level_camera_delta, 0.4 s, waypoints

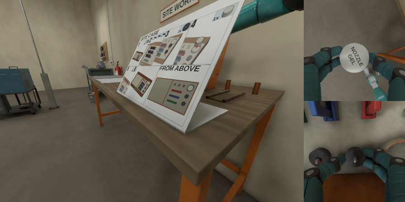R 237 95 568, -1 100 -1, 83 2 56, 28, tips 0 -23 145, 12 22 146, -12 22 146. L -372 -122 143, -6 93 36, 98 -1 18, 44, tips 0 32 146, 12 -29 146, -12 -30 146. Base. Head -34 18. Camera 120, 0 31 95, 100 0 0

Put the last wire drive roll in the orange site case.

R500500500500500500508t500495500i500505500m500504500 L500500500501500500485t500483496i500512497m500512497 B501500500 E498500
